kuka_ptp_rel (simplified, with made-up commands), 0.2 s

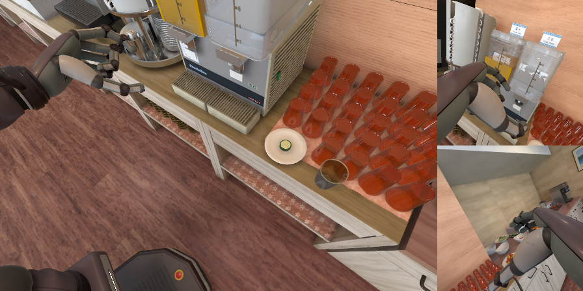R joints 21 -51 16 128 21 10 34, 407 -299 537, 85 44 -28, 52 -77 37, 114, tips 15 -24 137, 21 109 141, 4 109 141, -13 110 136, -28 111 118. L joints -29 -14 -17 101 105 -37 -68, 597 285 485, 81 -27 -52, -44 -87 -22, 45, tips 15 3 139, 15 -79 131, 7 -35 80, -9 -32 70, -22 -32 62. Torso joints 426. Camera 568 -71 735, 18 44 -88, 81 -58 -12

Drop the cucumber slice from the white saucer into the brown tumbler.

L: PTP_REL {A1 0.54, A2 6.84, A3 -2.00, A4 -4.19, A5 4.30, A6 2.48, A7 -3.09}
L: GRIP(34.8)
L: SET_thumb({thumb_x 0.1, thumb_y -7.1, thumb_z -10.0})
L: SET_index({index_x 0.0, index_y 1.6, index_z -1.7})
